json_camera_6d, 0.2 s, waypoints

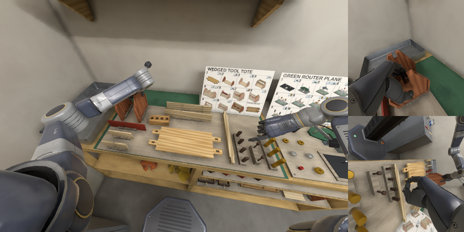R 411 77 555, -3 21 98, -93 36 -11, 0, tips 33 78 94, 29 110 121, 5 40 64, -10 37 59, -22 38 54. L -215 -131 694, 6 30 95, 96 23 -13, 40, tips 15 -19 124, 21 -75 125, 4 -74 125, -12 -75 122, -28 -77 109. Base. Head 9 49. Camera 624, 0 -66 -75
{"right": {"position": [0.411, 0.077, 0.555], "rotation": [0.372, 0.910, -0.181, -0.928, 0.358, -0.105], "gripper": 0.000, "thumb": [0.033, 0.078, 0.094], "index": [0.029, 0.110, 0.121], "middle": [0.005, 0.040, 0.064], "ring": [-0.010, 0.037, 0.059], "little": [-0.022, 0.038, 0.054]}, "left": {"position": [-0.215, -0.131, 0.694], "rotation": [0.256, -0.927, 0.273, 0.965, 0.227, -0.134], "gripper": 0.040, "thumb": [0.015, -0.019, 0.124], "index": [0.021, -0.075, 0.125], "middle": [0.004, -0.074, 0.125], "ring": [-0.012, -0.075, 0.122], "little": [-0.028, -0.077, 0.109]}, "base": [0.000, 0.000, 0.000], "head": [0.151, 0.850]}

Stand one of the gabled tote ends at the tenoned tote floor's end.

{"right": {"position": [0.411, 0.077, 0.555], "rotation": [0.372, 0.910, -0.181, -0.928, 0.358, -0.105], "gripper": 0.000, "thumb": [0.032, 0.079, 0.095], "index": [0.029, 0.110, 0.122], "middle": [0.005, 0.040, 0.064], "ring": [-0.010, 0.038, 0.058], "little": [-0.021, 0.038, 0.054]}, "left": {"position": [-0.215, -0.131, 0.694], "rotation": [0.256, -0.927, 0.273, 0.965, 0.227, -0.134], "gripper": 0.032, "thumb": [0.015, -0.024, 0.124], "index": [0.021, -0.071, 0.125], "middle": [0.004, -0.070, 0.125], "ring": [-0.012, -0.070, 0.122], "little": [-0.028, -0.071, 0.109]}, "base": [0.000, 0.000, 0.000], "head": [0.152, 0.850]}
